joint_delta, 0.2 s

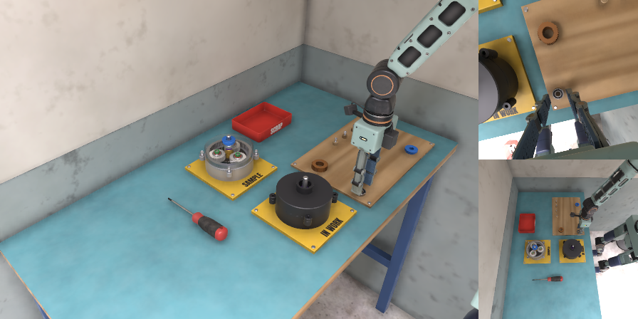R joints 32 33 26 123 -29 30 16, 426 -65 907, 0 0 -100, 1 -100 0, 40. Torso joints 417. Base. Camera 83 720 1583, 56 -57 -60, -72 -70 -1

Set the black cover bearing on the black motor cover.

R489516486498489484509500
